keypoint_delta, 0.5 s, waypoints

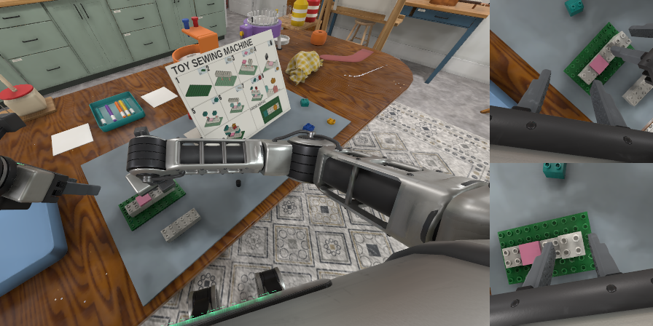R -226 418 264, -31 89 34, 73 0 68, 45. L -351 332 195, 12 91 41, 96 0 -28, 54. Base. Head -14 52. Camera 484, 0 79 61, 100 0 0

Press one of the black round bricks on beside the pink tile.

R570452509504500500491501493 L522513567492499499525499499 B500500500
